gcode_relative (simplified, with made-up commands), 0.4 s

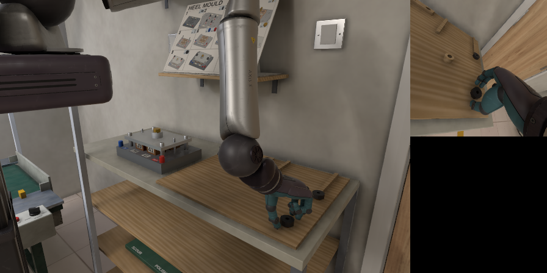R 446 -258 30, 17 -2 -99, 97 -15 17, 41, tips 14 19 124, 24 75 125, 6 75 125, -10 40 66, -21 40 59. Base. Camera -9 -557 380, 58 76 -29, 80 -60 -1

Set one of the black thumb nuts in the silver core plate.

G91 G1 X0.0 Y0.0 Z0.0 A0.0 B0.0 C0.0 S32.4
M100 (thumb) -0.1 5.6 -0.1
M100 (index) 0.0 -4.1 0.0
M100 (middle) 0.0 -5.1 0.0
